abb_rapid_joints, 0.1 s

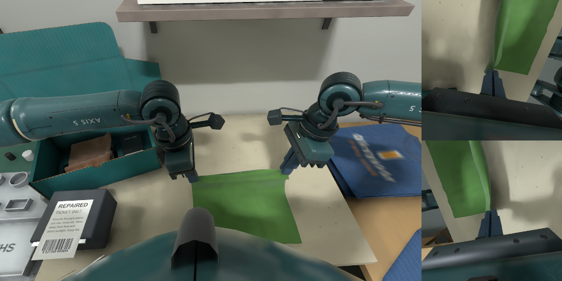R joints 90 59 -102 119 -87 73 -33, 379 -202 88, -5 18 -98, 100 2 -5, 2. L joints 78 28 -88 112 -97 81 -5, 370 24 86, -5 -18 -98, -100 -4 6, 2. Torso joints 434. Base. Head -3 48. Camera 108 -4 500, 67 -4 -74, -5 -100 0
T_ROB_R: MoveAbsJ [90.3,59.4,-101.5,118.8,-87.0,72.5,-33.0], vmax, fine, tool0;
T_ROB_R: g_MoveTo 2.0;
T_ROB_L: MoveAbsJ [77.7,28.3,-87.5,111.9,-97.1,80.8,-4.5], vmax, fine, tool0;
T_ROB_L: g_MoveTo 1.9;
Set_torso [433.6];
Set_base [0.0,0.0,0.0];
Set_head [-3.1,48.0];

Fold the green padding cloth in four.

T_ROB_R: MoveAbsJ [91.7,61.1,-102.7,123.4,-89.8,72.3,-30.2], vmax, fine, tool0;
T_ROB_R: g_MoveTo 2.3;
T_ROB_L: MoveAbsJ [78.9,27.9,-88.7,116.4,-99.9,81.1,1.0], vmax, fine, tool0;
T_ROB_L: g_MoveTo 1.0;
